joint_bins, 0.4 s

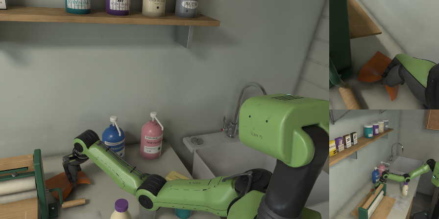R joints 56 7 58 -89 15, 703 -229 38, -18 11 -98, 93 -32 -20, 0, tips 15 42 125, 16 58 125, 6 45 63, -10 43 56. Torso joints 645. Camera 133 399 800, 31 -83 -46, -92 -39 10

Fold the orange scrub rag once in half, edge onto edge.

128 128 130 124 128 1 128 128 128 128 128 128 128 128 128 128 128 128 128
